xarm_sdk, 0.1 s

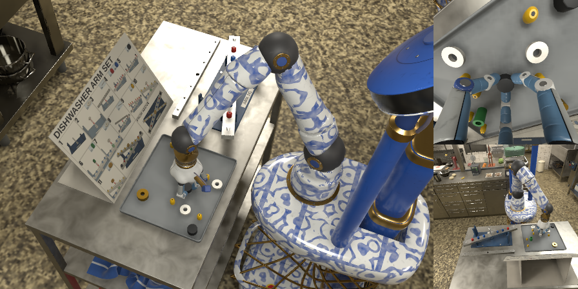R 406 154 21, 0 0 -100, 85 52 0, 22, tips 0 -19 145, 16 9 146, -17 10 146. Base. Camera 82 837 1360, 18 -53 -83, -93 -37 3
arm.set_servo_cartesian([405.8, 153.5, 21.0, 180.0, 0.1, 121.3])
arm.set_gripper_position(134)
arm.move_thumb(0.0, -19.1, 145.5)
arm.move_index(15.9, 9.4, 145.9)
arm.move_middle(-17.2, 10.1, 145.5)
base.move(0.0, 0.0, 0.0)

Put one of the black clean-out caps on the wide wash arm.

arm.set_servo_cartesian([405.9, 153.6, 28.2, 180.0, 0.1, 121.6])
arm.set_gripper_position(46)
arm.move_thumb(0.0, 0.3, 134.8)
arm.move_index(-8.9, -5.1, 129.0)
arm.move_middle(7.6, -4.0, 129.6)
